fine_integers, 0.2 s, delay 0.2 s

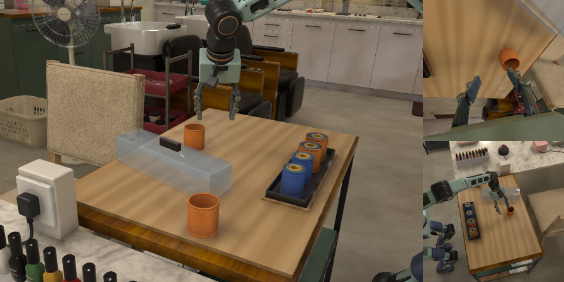R 654 -28 121, 21 -40 -89, 87 48 -1, 74. Base. Camera 231 885 443, 40 -84 -37, -90 -44 4
65404,-2789,12108,13816,23528,-3422,7357,0,0,0

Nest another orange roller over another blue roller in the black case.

71171,-2280,11115,13705,23426,-3320,7357,-2,1,0
